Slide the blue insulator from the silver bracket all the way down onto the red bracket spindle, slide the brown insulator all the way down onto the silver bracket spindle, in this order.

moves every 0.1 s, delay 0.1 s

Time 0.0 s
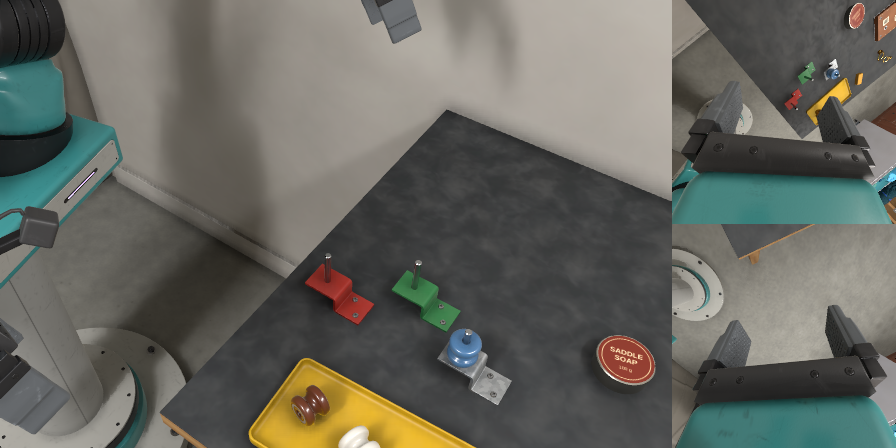C547 R437622321539592501567473430094 L522610442542588479519469407094

hold
L501502497500501500500
L502505493501502499500
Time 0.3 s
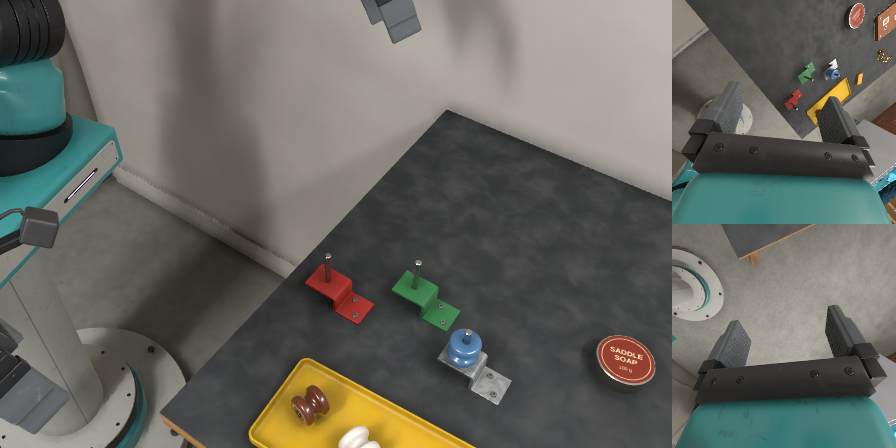C547 R437622321539592501567473430094 L522610442542588479519469407094

L504510485502504499500
L506515476502507498500
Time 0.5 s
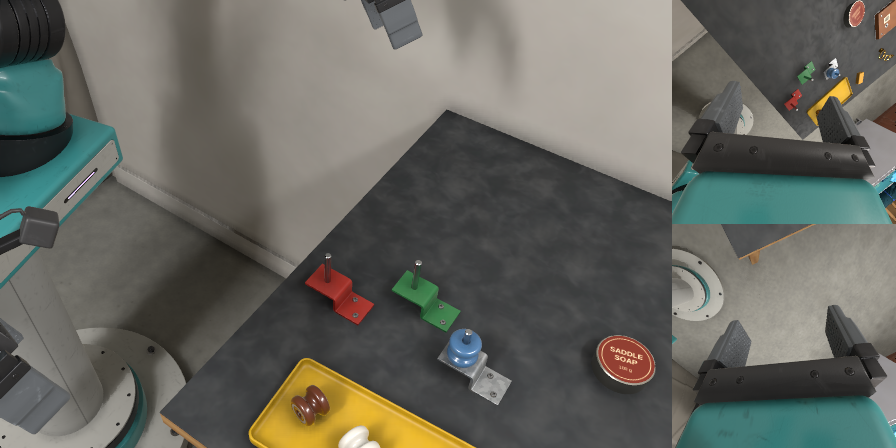C547 R437622321539592501567473431094 L523611440542588479517470406094

L508521468503509497500
L509525462504511497500
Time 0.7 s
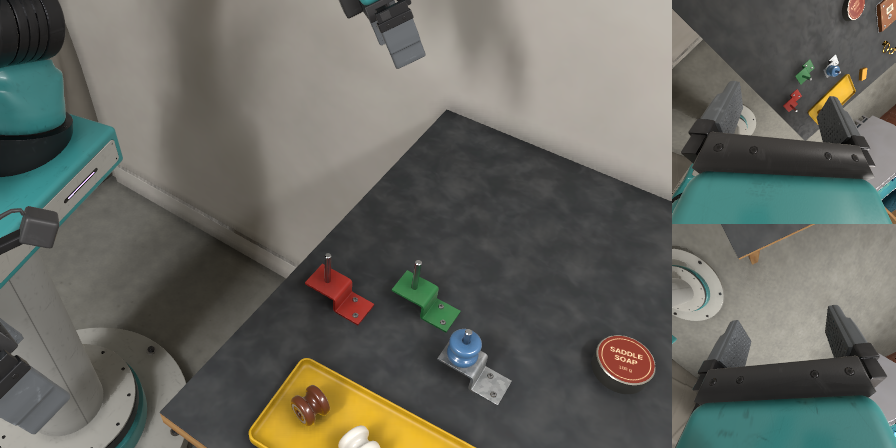C547 R437622321539592501567473431094 L525615434542588478511472405094

L510527458504512497500
L511528458504512497500
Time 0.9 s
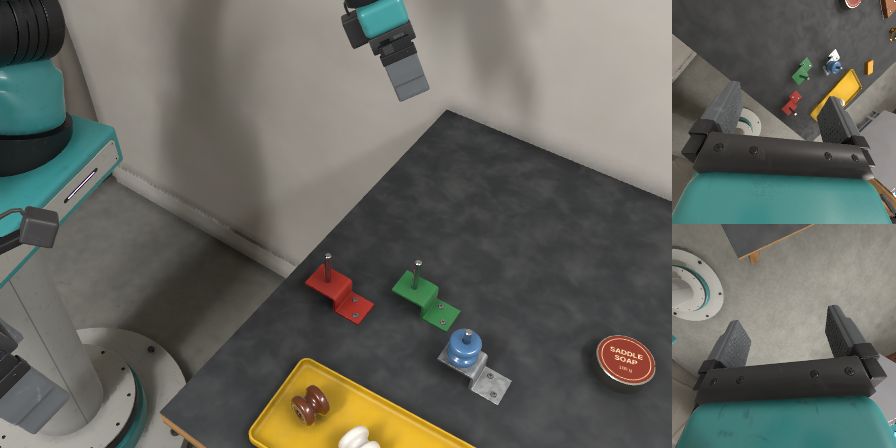C547 R437622321539592501567473431094 L527621425542588478502475403094

L511528457504512497500
L511528457504513496468
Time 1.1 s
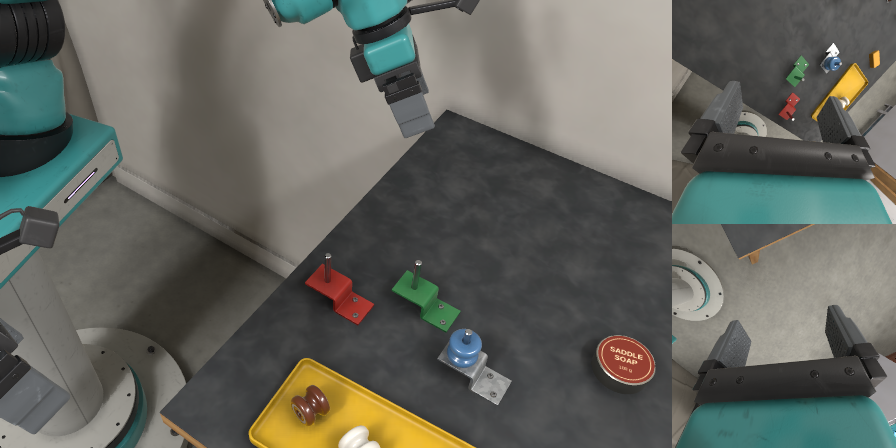C547 R437622321539592501567473431094 L529627415542588477492478403094

L511527458504513496500
L511527458504512497500
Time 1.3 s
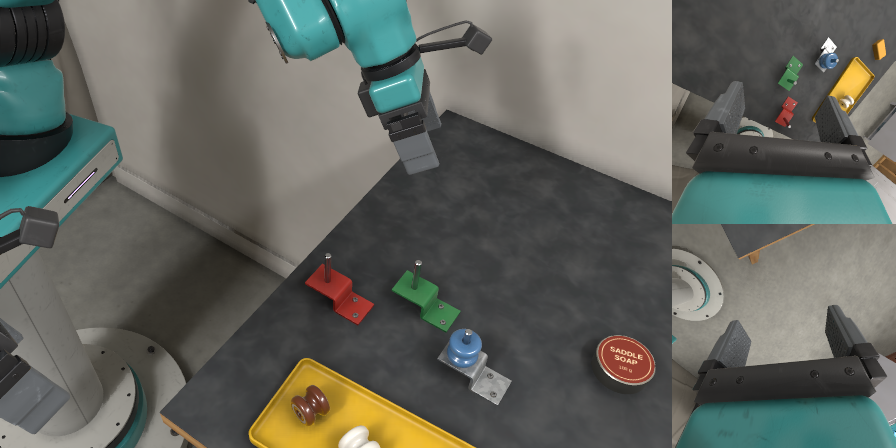C547 R437622321539592501567473431094 L532634406542588476482482403085

L511528458504512497500
L511528457504512496500
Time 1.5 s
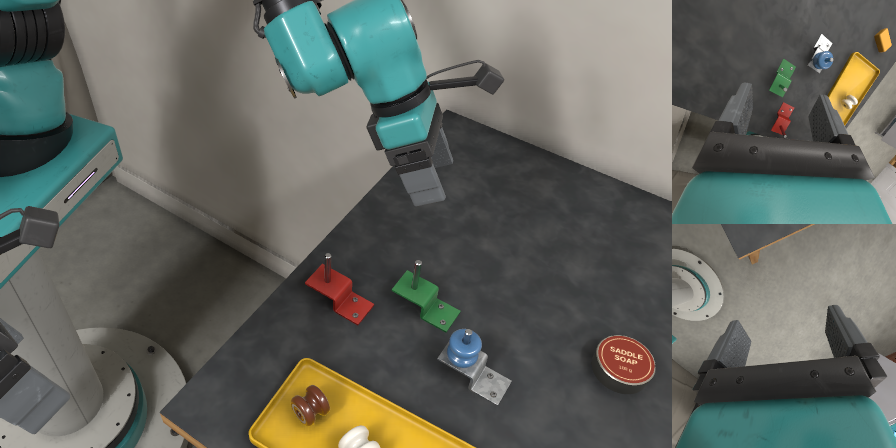C547 R437622321539592501567473431094 L535640397541588475473485405067

L510527458504512496500
L510528458504512496500
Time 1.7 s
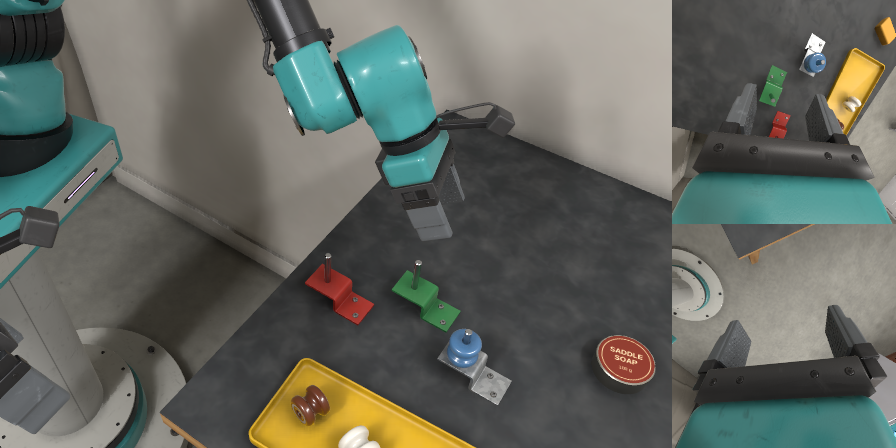C547 R437622321539592501567473431094 L537646387541587474464489407062

L511527459504512497500
L510524463503511497500
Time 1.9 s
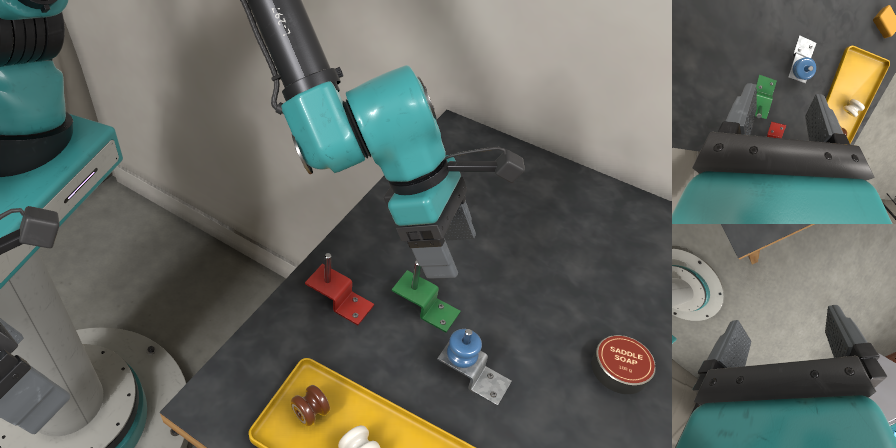C547 R437622321539592501567473431094 L539651380541587473457493410062

L508521468503509497500
L506516475503507498500
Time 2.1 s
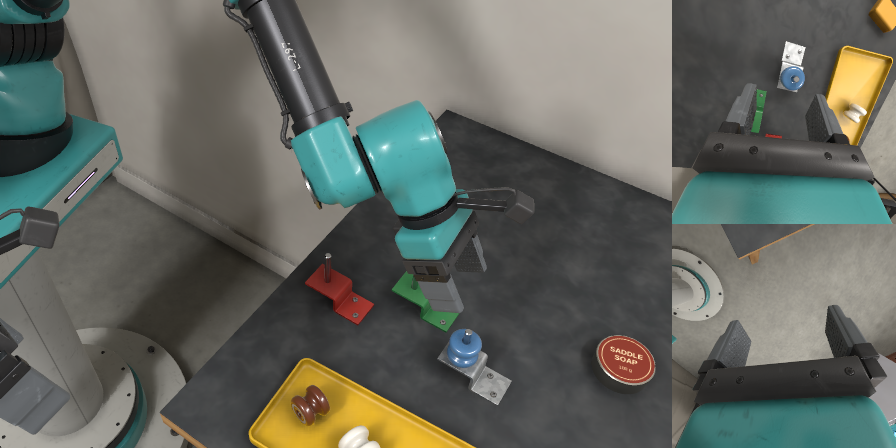C547 R437622321539592501567473431094 L542657370540587472448497415062

L504511482502505499500
L503507488501504499500
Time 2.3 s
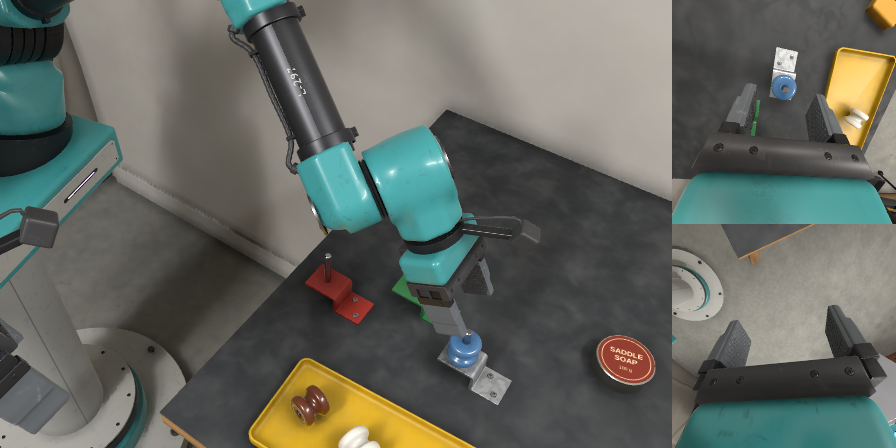C547 R437622321539592501567473431094 L543661366540587472444499417062

L502503494500502499500
hold
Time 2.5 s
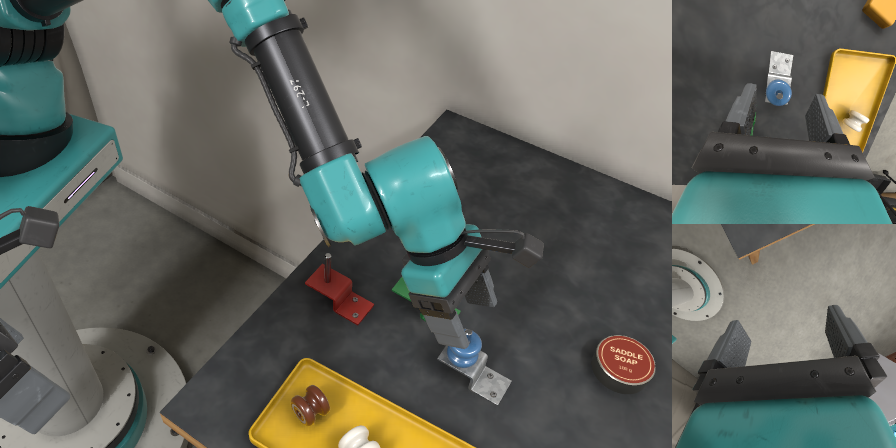C547 R437622321539592501567473431094 L544662363540587472442500419062

hold
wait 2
L502506500
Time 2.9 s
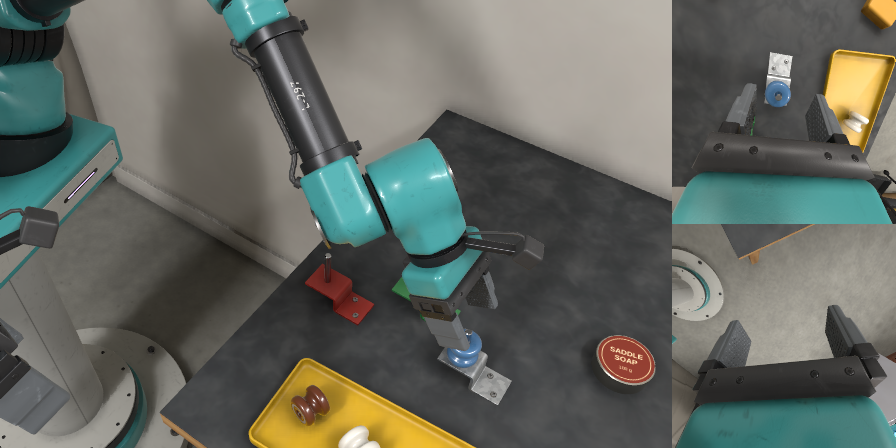C547 R437622321539592501567473431094 L544662363540587471442500419062

L504512499
L506520499
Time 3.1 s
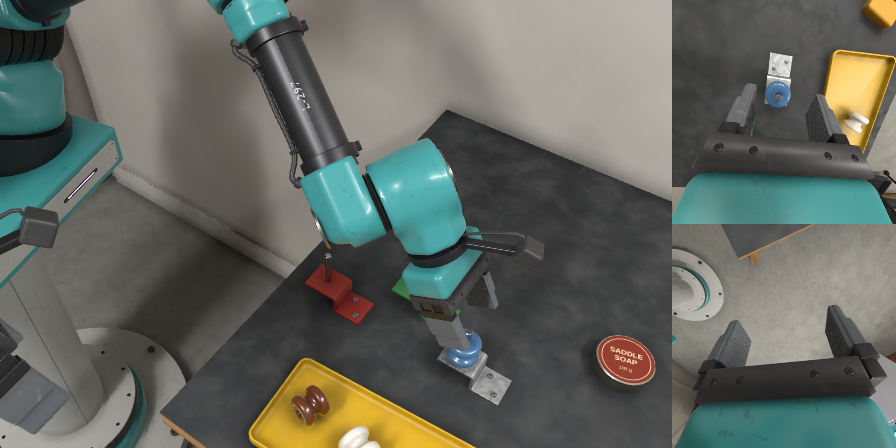C547 R437622321539592501567473430094 L544663363540587471442500419062

L507524498
L507526498
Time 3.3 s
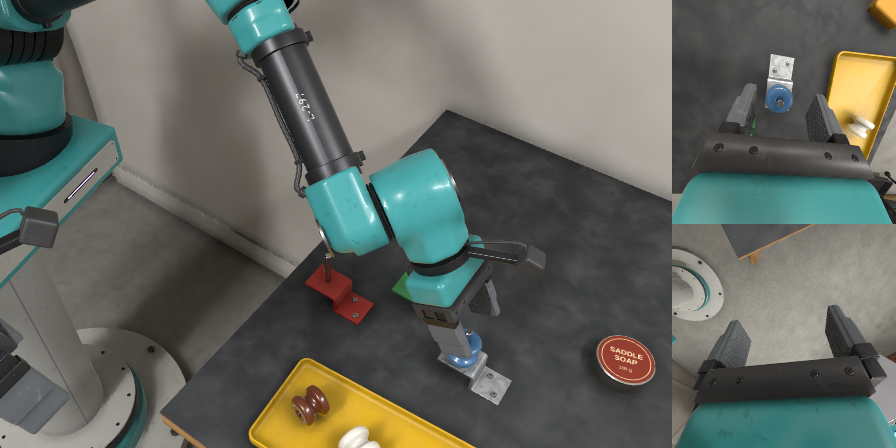C547 R437622321539592501567473431094 L545667363540587471442500419062

L506520498
L504515499
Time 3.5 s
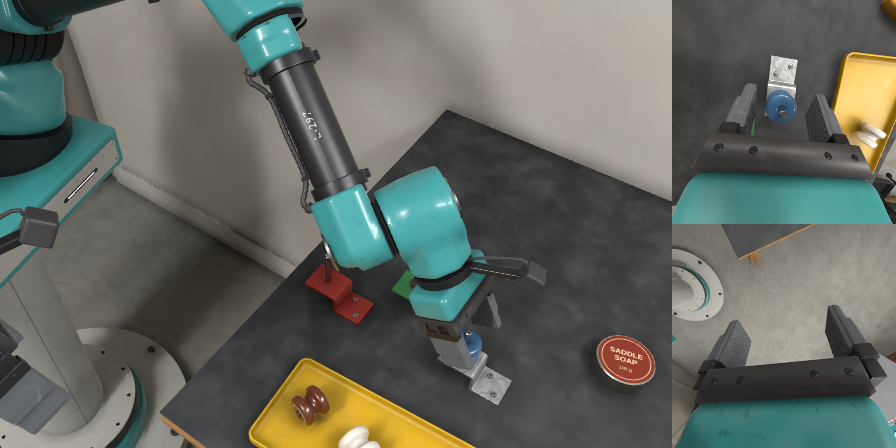C547 R437622321539592501567473431094 L547672362540587471442500419062

L501509499
L500505499
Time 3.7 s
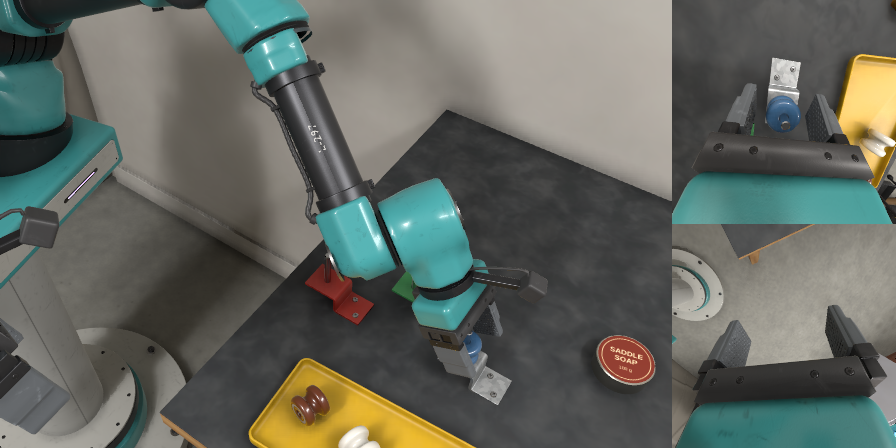C547 R437622321539592501567473431094 L548676362540587471442500419062

hold
hold
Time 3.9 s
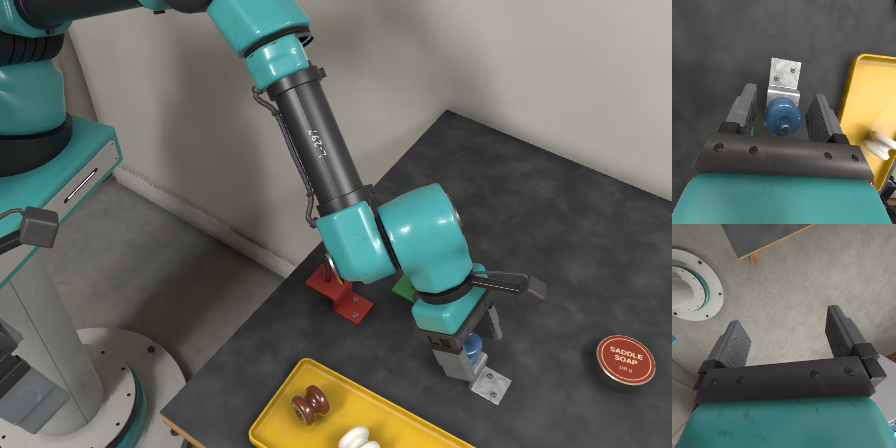C547 R437622321539592501567473431094 L548677362540587471442500419062

L500500500500500500460
L500500500500500500460
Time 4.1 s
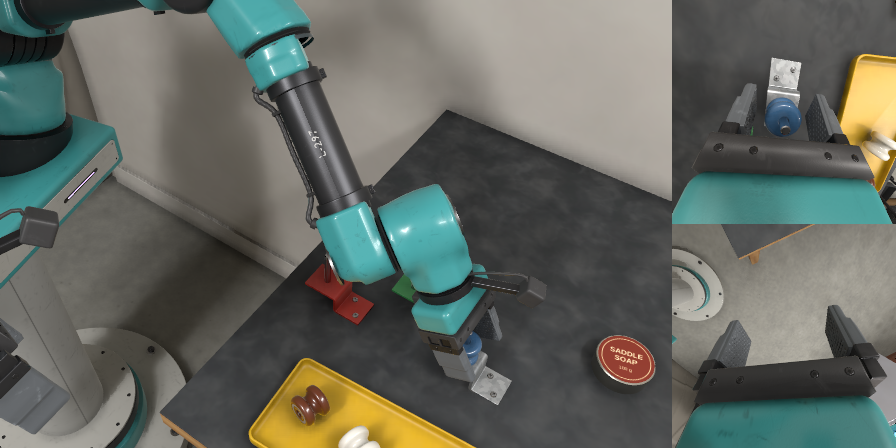C547 R437622321539592501567473431094 L548677362540587471442500419062

L500500500500500500460
L500500500500500500460
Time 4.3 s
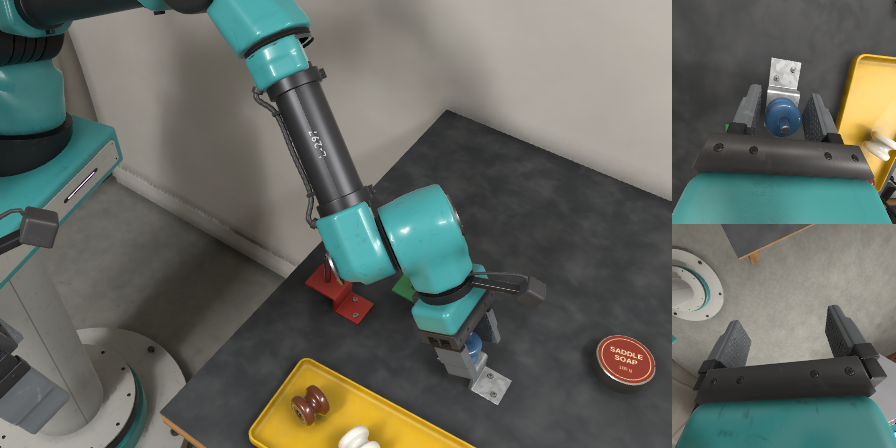C547 R437622321539592501567473431094 L548677362540587471442500419048

L500500500500500500460
hold
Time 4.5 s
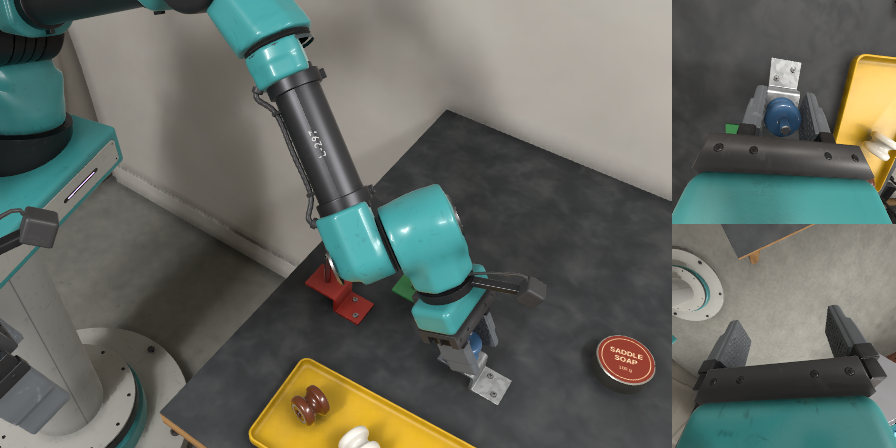C547 R437622321539592501567473431094 L548677362540587471442500419040

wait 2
L500496500
L500491500
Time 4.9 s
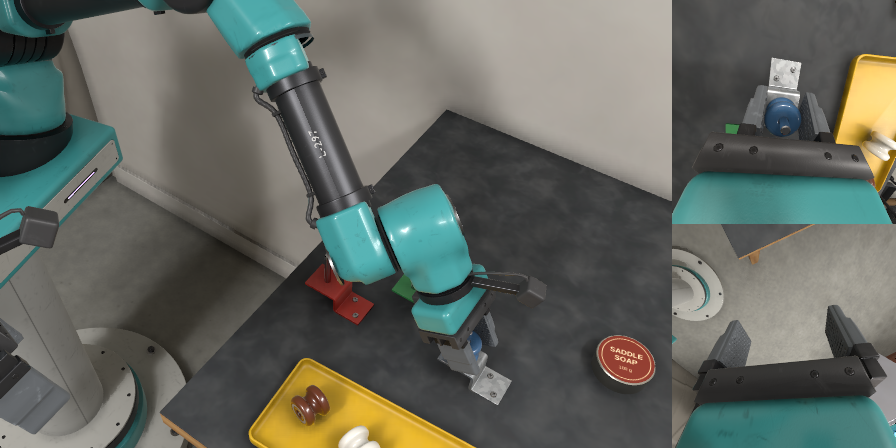C547 R437622321539592501567473431094 L548677362540587471442500419039

L500482500
L500475500
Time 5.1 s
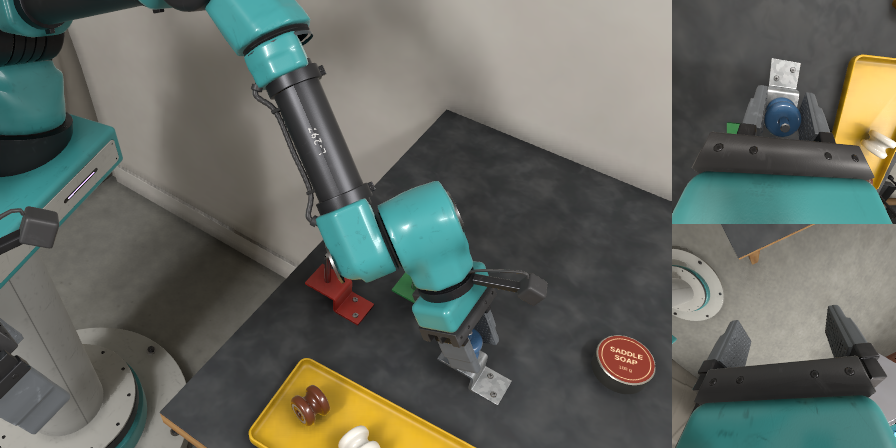C547 R437622321539592501567473431094 L548676362540587471442500419039

L500470500
L498467502
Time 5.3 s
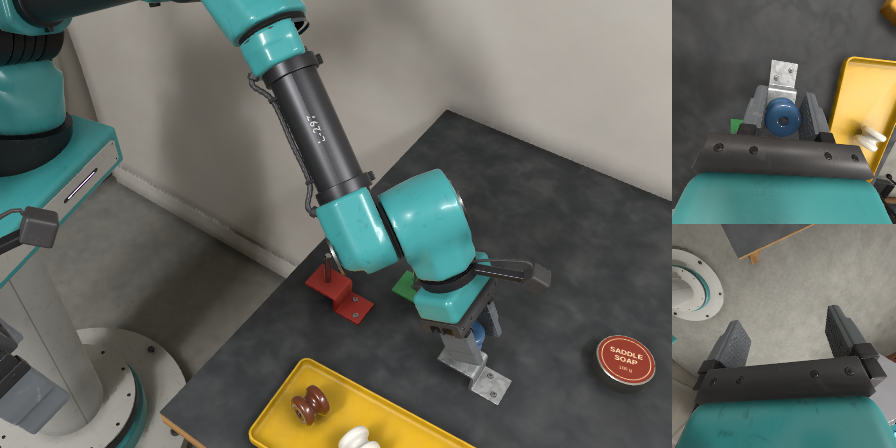C547 R437622321539592501567473431094 L548670362540587471442500419039

L488466509500499500500
L476469519500497500500
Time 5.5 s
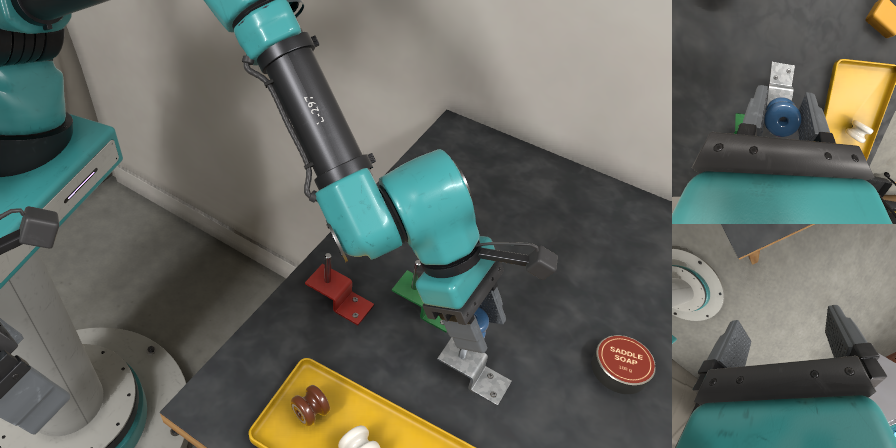C547 R437622321539592501567473430094 L548663362540587471442500419039

L466480526500497500500
L460492531501497500500
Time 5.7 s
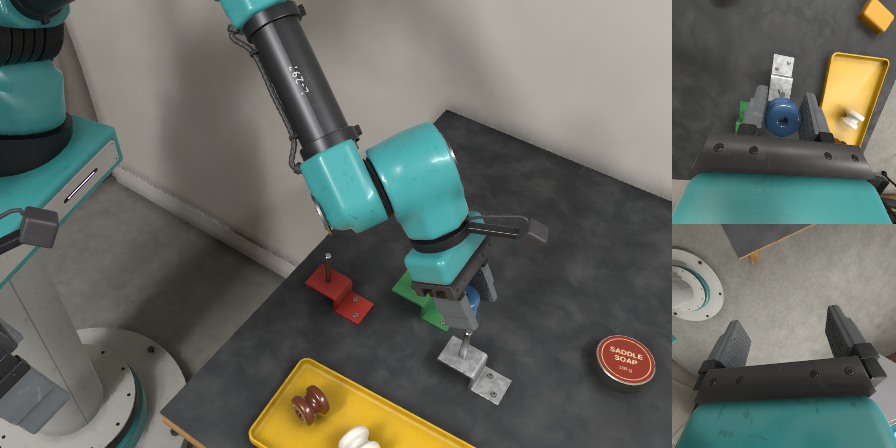C547 R437622321539592501567473431094 L542656366541587472443500418039

L458498533500497500500
L456501534500497501500
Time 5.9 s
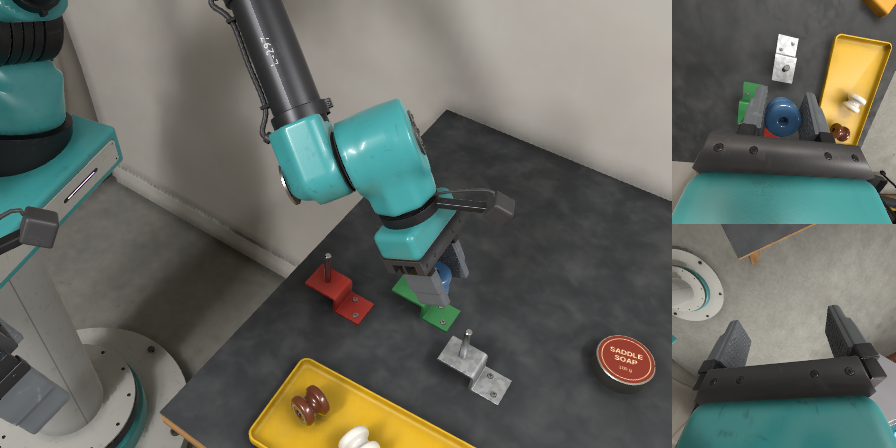C547 R437622321539592502567473431094 L534654372542587474445501416039

L457503534500497501500
L457503533500497500500
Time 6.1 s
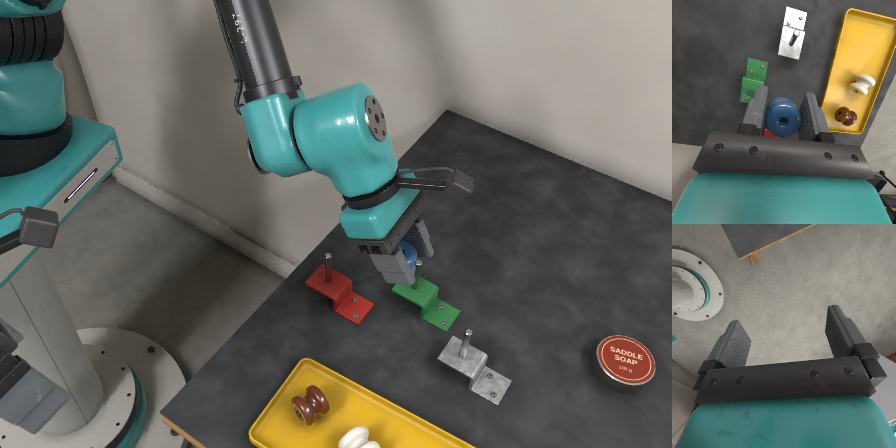C547 R437622321539592502567473431094 L524654379542587474447501415039

L458505532500497500500
L462506529500497501500
